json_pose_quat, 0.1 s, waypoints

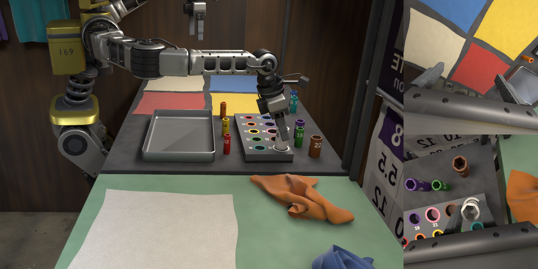R 498 -575 74, 32 -9 -94, -26 -97 0, 34. L 404 7 243, 0 0 -100, 0 -100 0, 110. Base. Camera 15 -1429 507, 25 87 -42, 96 -27 1
{"right": {"position": [0.498, -0.575, 0.074], "rotation": [0.022, 0.977, -0.129, 0.169], "gripper": 0.034}, "left": {"position": [0.404, 0.007, 0.243], "rotation": [0.000, 1.000, 0.000, 0.000], "gripper": 0.110}, "base": [0.000, 0.000, 0.000]}

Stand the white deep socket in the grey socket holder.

{"right": {"position": [0.498, -0.575, 0.067], "rotation": [0.023, 0.976, -0.133, 0.170], "gripper": 0.024}, "left": {"position": [0.404, 0.006, 0.244]}}
